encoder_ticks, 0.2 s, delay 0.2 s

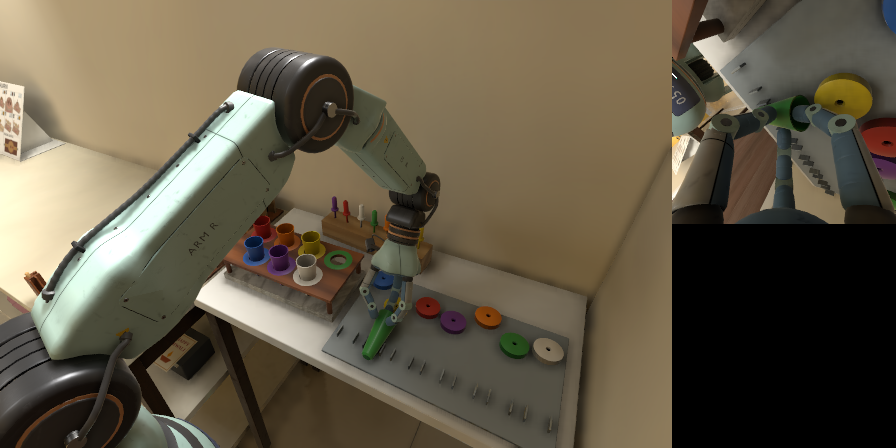R joints 4 47 84 -7 70 50, 431 -64 48, -50 -9 -86, 58 -77 -25, 22, tips 0 -18 147, 17 10 147, -17 10 147. Torso joints 275. Base. Camera 11 -340 644, 59 55 -60, 65 -76 -5
2093,2587,3006,1965,2847,2613,22,0,-18,147,17,10,147,-17,10,147,275,0,0,2048

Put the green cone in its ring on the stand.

2095,2583,3015,1967,2842,2616,0,0,-8,146,9,5,146,-14,9,146,275,0,0,2048
